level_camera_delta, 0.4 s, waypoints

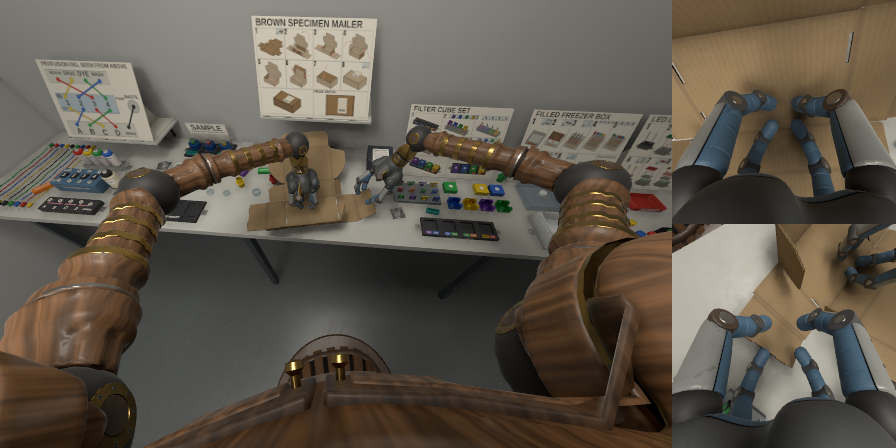R 124 685 616, -51 86 -6, -13 0 99, 56, tips 0 -37 179, 38 0 178, 0 38 179, -46 -1 181. L -130 742 621, 0 100 -2, -70 -2 -71, 35, tips 0 28 178, 28 0 179, -1 -27 179, -28 1 179. Base. Head -8 56. Camera 763, 0 83 56, 100 0 0

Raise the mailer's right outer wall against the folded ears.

R485493499500499503499t500500500i500500500m500499500r524504492 L500514497497500500505i500500500m504496502r485496506 B500500501
